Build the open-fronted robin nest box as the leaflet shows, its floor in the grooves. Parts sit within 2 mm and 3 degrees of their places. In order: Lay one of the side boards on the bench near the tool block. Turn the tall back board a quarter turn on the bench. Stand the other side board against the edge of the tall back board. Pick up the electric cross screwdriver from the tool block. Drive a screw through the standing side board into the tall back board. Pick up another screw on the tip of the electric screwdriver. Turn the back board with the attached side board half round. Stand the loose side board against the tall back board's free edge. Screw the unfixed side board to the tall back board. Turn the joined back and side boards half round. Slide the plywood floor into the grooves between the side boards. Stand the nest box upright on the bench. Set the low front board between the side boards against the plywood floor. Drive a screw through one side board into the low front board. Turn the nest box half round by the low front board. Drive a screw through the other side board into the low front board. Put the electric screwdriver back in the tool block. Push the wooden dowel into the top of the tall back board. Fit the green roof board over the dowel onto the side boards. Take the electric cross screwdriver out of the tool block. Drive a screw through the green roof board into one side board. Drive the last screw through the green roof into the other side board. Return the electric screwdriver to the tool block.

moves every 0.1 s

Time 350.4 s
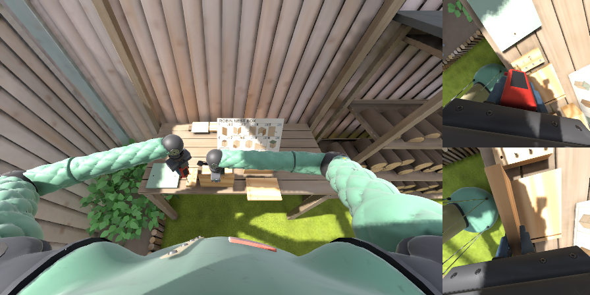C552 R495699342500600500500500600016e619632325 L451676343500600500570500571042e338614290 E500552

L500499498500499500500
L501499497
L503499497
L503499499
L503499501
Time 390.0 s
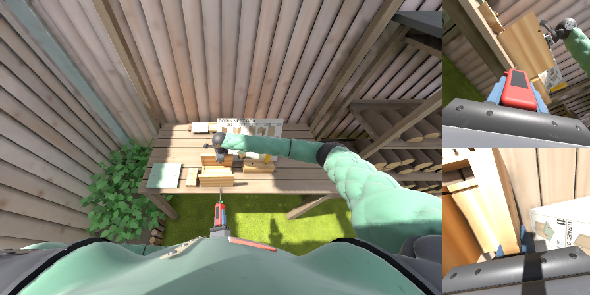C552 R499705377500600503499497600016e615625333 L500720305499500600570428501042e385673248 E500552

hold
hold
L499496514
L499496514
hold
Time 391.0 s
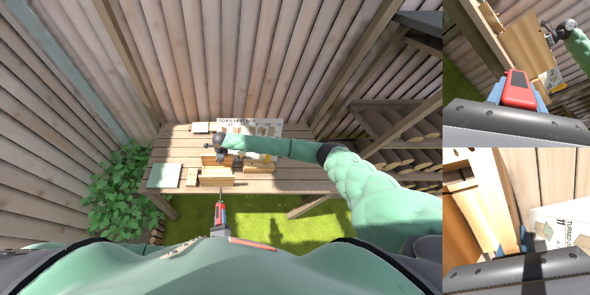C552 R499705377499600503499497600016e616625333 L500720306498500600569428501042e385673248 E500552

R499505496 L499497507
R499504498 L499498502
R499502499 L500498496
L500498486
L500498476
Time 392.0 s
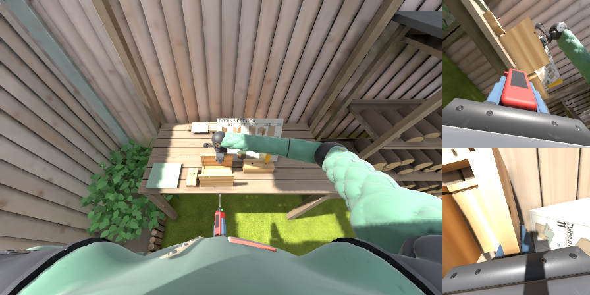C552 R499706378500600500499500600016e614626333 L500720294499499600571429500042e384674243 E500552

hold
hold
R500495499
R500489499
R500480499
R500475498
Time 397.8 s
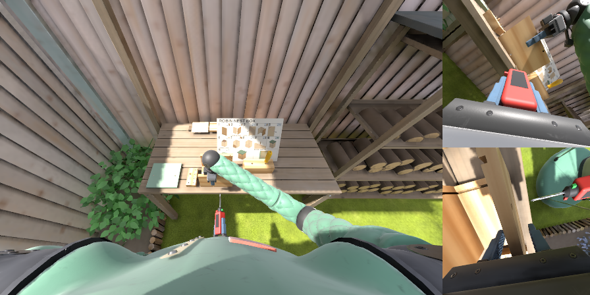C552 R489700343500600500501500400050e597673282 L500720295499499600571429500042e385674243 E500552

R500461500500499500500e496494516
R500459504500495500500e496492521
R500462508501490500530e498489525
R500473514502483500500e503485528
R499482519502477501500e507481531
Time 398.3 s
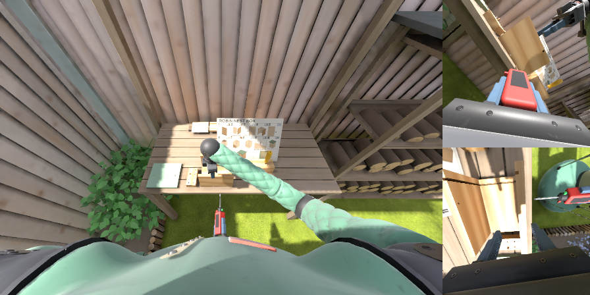C552 R489683347499600502515502401062e596668293 L500720295499499600571429500042e385674243 E500552

R498489521502474501500e509480531
R497490522503474501500e514472538
R495491523504474501500e516465544
R494491525504474500500e511467541
R491493525505475499500e501474533
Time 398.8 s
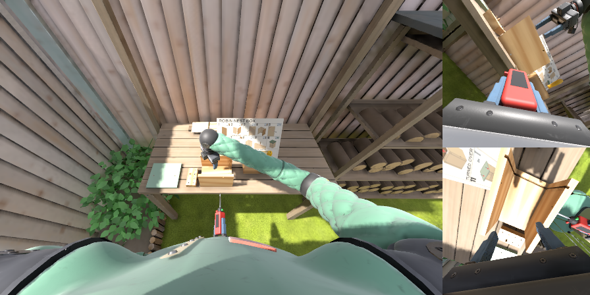C552 R486679359497600506559507420080e602654312 L500720294499499600571429500042e385674243 E500552

R489493527506475498500
R486494530507475497500
R483495532507475496500
R480496534508476496500
R479496534509476496500e485475528
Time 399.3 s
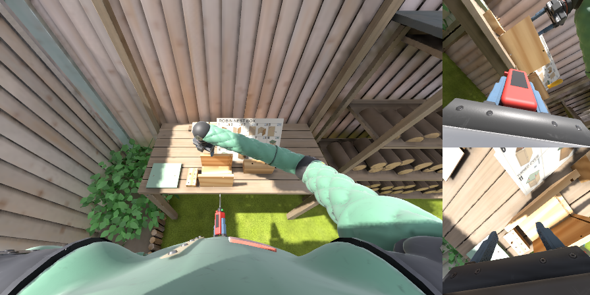C552 R477677377498598519591510459080e597642327 L500720294499499600571429500042e385674243 E500552

R480496535510476496500e486474527
R481495536510476496500e485477524
R482496538510477495500e483485518
R484495540510477495500
R485495542510476495500
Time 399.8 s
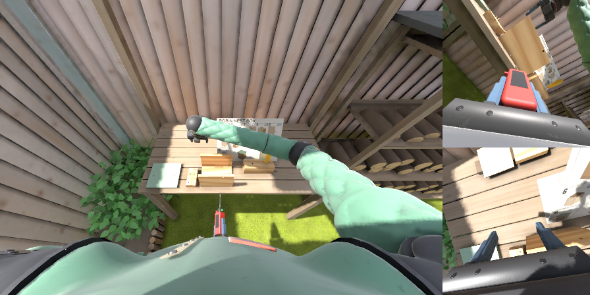C552 R468676395495594533600506498080e590631338 L500720294499499600571429500042e385674242 E500552

R488495545510476495500
R490495547510477494500
R492494548510477494500e490474519
R493493550510477494500e490473518
R495494550510477493500e489475516
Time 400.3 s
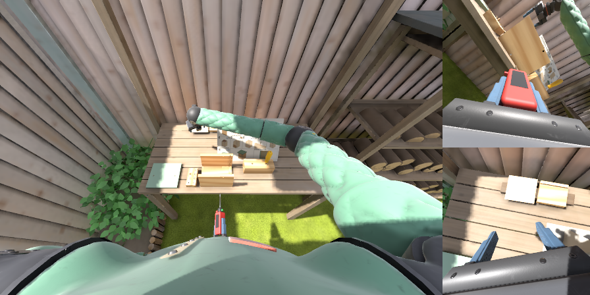C552 R461674423488588547589489543080e585618348 L500720294499499600571429500042e385674242 E500552

R494497547511477492500e485478514
R494499541511479490500e483481512
R493501535512480488500e479483511
R492504529513482486500e476486510
R491506523513484485500
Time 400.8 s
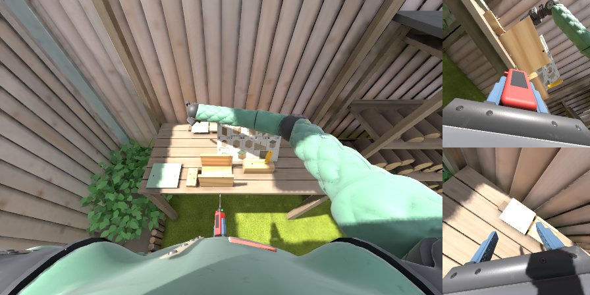C552 R458675442486580558566464566080e577607354 L500720294499499600571429500042e385674242 E500552

R491508518514485484500
R491508513514487483500
R491510509514489482500
R489510506515490482500
R490511505516489481500e468498501
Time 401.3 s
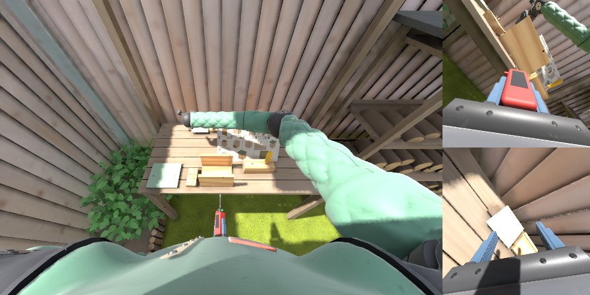C552 R451681449495564576530428563080e564604356 L500720293499499600571429500042e385674242 E500552

R490511504515490481500
R489511504514490482500
R491515503512492485500
R494517502509494489500
R497517500505497494500
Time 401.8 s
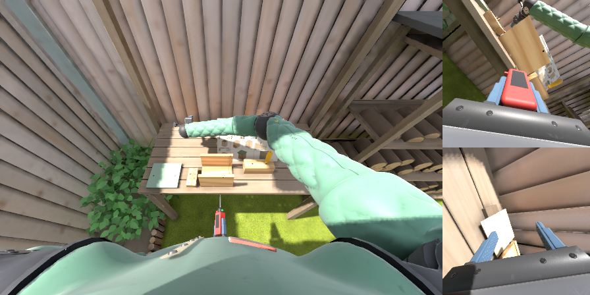C552 R447690452498548588500412548080e551606355 L501720294499499600571429500042e386674242 E500552

R500513500502499498500
R501507498
hold
R501498499
hold
hold
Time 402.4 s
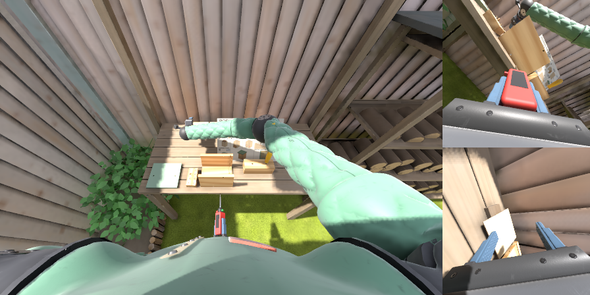C552 R447693452498547588499412547080e549608354 L501720294499499600571429500042e386674242 E500552

hold
hold
hold
R502498499
R502497499
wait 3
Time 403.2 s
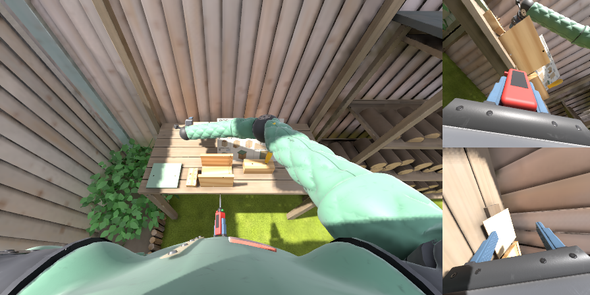C552 R447693452498547588499412547080e549608354 L501720294499499600571429500042e386674242 E500552

R502506498e491504497
R503514498e489508495
R503521498e485513492
R504525499
R504528499500499500500
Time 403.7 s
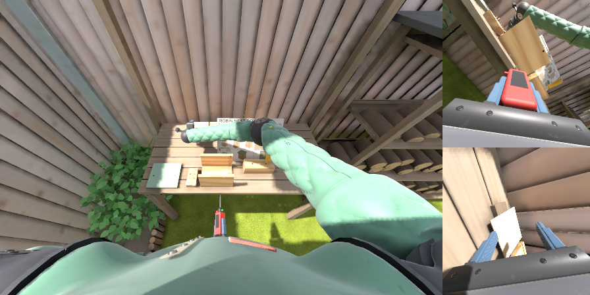C552 R448702452498547588499412547080e546612351 L501720294499499600571429500042e385674242 E500552

R503526500
R502516505
R502507510
R501500513
R500498513
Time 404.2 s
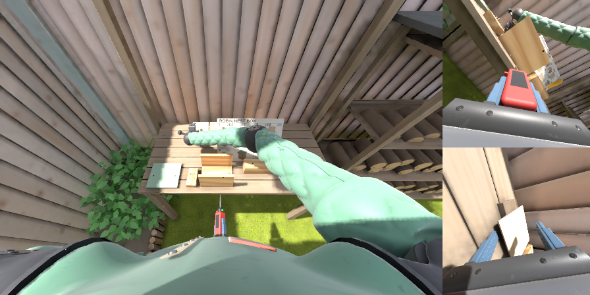C552 R449710455497547588498412547080e540617347 L501720294499499600571429500042e386674242 E500552

R501497511
R502498508
R501498503
hold
hold
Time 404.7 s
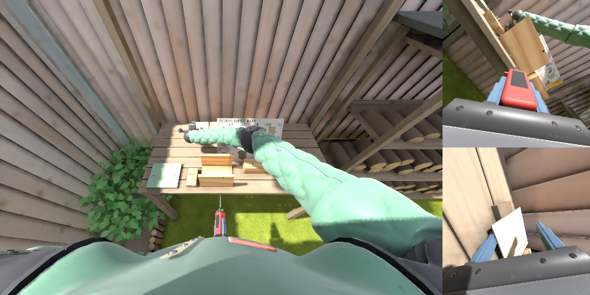C552 R448710460497547588498412547080e537617347 L501720294499499600571429500042e386674242 E500552

R501498499500500500460
R501498499500500500460
R501498499500500500460
R501498499500500500460
R501498499500500500460
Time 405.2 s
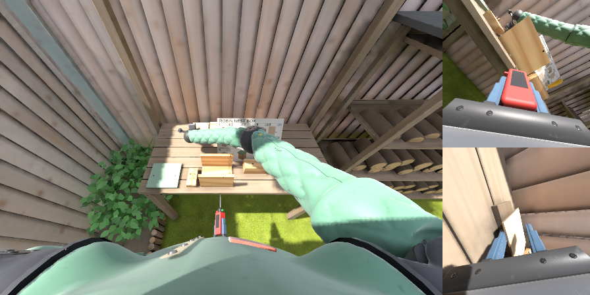C552 R448710460497547588498412547037e537617347 L501720294499499600571429500042e386674242 E500552

R501498498500500500460
hold
hold
hold
R501498499500500500500
R501495499
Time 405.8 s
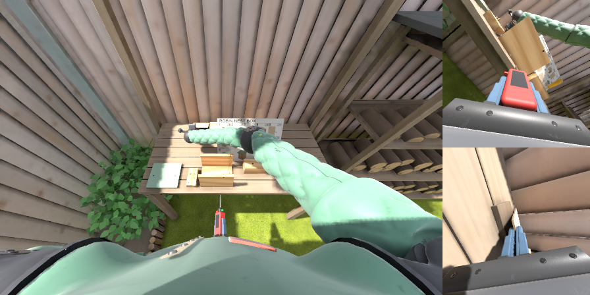C552 R448710460497546589499411546003e537618347 L501720294499499600571429500042e386674242 E500552

R501490498
R502482499e502491506
R501475499e505487508
R501469500e507485509
R501469498e507486508
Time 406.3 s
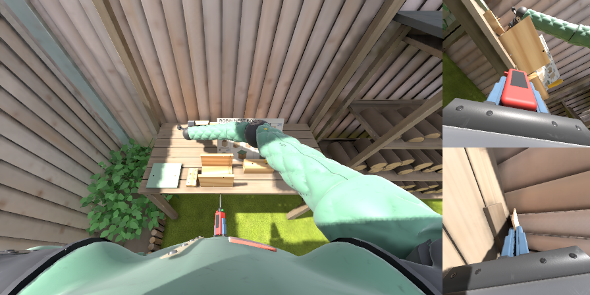C552 R448701460497547588498412547003e542611351 L501720294499499600571429500042e386674242 E500552

R501474499
R501487499
hold
hold
hold
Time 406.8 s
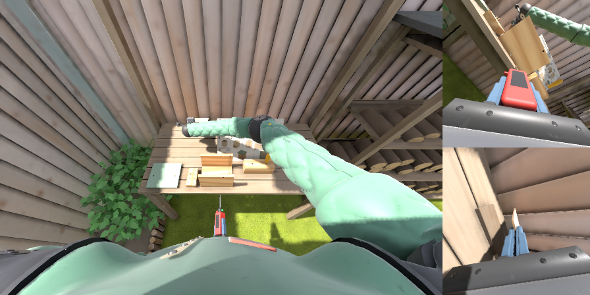C552 R448695460497547588498412547003e545608353 L501720294499499600571429500042e385674242 E500552

R504490487500497501500
R507482475499494501500
R511475464499492501500e544484510
R511472457499490501500e546481510
R512470454499489502500e548480508
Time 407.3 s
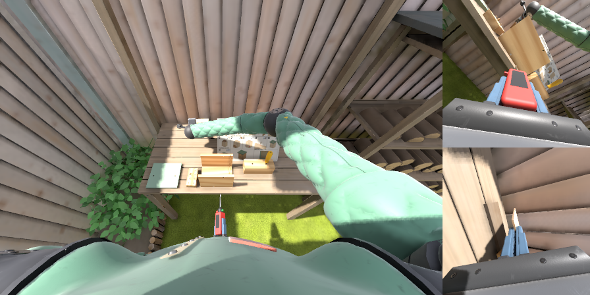C552 R451686447487548587494412548003e563601357 L501720293499499600571429500042e385674242 E500552

R512469452499489502500e547480505
R511470452498489501500e543480503
R511469452498488501500e542481501
R511470452499488502500e540480500
R512469453499489502500
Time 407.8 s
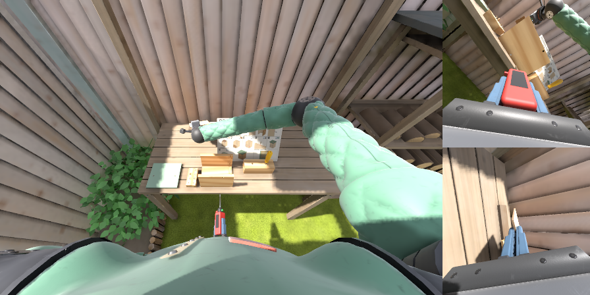C552 R457671422469550581487413548003e587590359 L500720294499499600571429500042e385674242 E500552

R514470451499489501500
R515471452500490501500e536483495
R519473451502491500500e535484494
R523474452504492500500e535486492
R527478454506493499500e536492489
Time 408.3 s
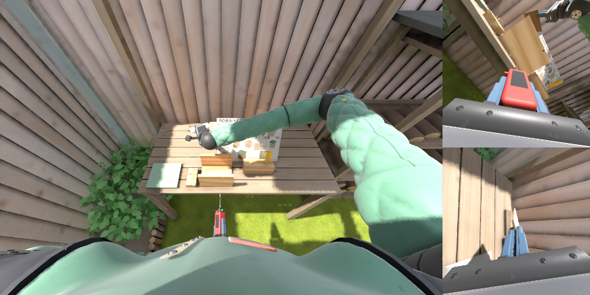C552 R466657398455548575480413544003e606581357 L500720294499499600571429500042e385674242 E500552

R530480455508495499500e536496487
R534484457510497498500e534502485
R536486460512498498500e534505483
R540490462514500498500e534509481
R541492464515502498500e531512480
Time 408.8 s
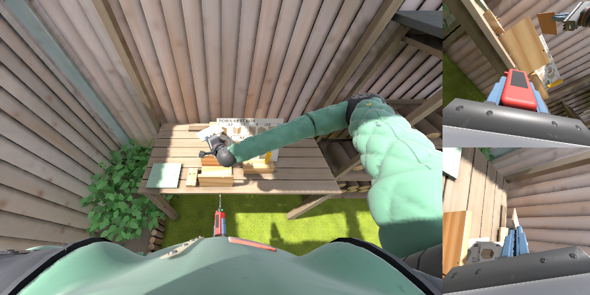C552 R481650378452537579475407529003e624582349 L500720294499499600571429500042e384674243 E500552

R544496464516503497500e531515478
R544499466516504498500e529516477
R545505465515505498500e528521474
R542509466513505499500e525522474
R540517468511506501500e522525474
